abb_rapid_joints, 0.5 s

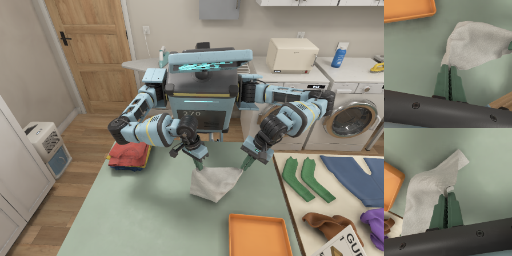R joints 111 18 -72 100 88 -94 125, 468 4 171, 4 22 -97, -68 -71 -18, 3. L joints 136 54 -101 111 112 -71 29, 480 188 197, 8 -37 -93, -44 -85 30, 2. Torso joints 414. Base. Camera 1082 24 869, -78 -6 -62, -7 100 -1
T_ROB_R: MoveAbsJ [110.8,18.1,-72.5,100.5,87.9,-93.7,124.8], vmax, fine, tool0;
T_ROB_R: g_MoveTo 3.2;
T_ROB_L: MoveAbsJ [136.3,53.8,-101.1,111.1,111.8,-70.7,29.3], vmax, fine, tool0;
T_ROB_L: g_MoveTo 2.1;
Set_torso [414.4];
Set_base [0.0,0.0,0.0];

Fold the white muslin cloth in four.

T_ROB_R: MoveAbsJ [113.4,23.3,-66.7,100.1,92.2,-95.7,130.4], vmax, fine, tool0;
T_ROB_R: g_MoveTo 5.7;
T_ROB_L: MoveAbsJ [137.0,48.3,-95.6,106.1,114.2,-74.7,13.9], vmax, fine, tool0;
T_ROB_L: g_MoveTo 4.5;
Set_base [-0.1,0.0,0.0];
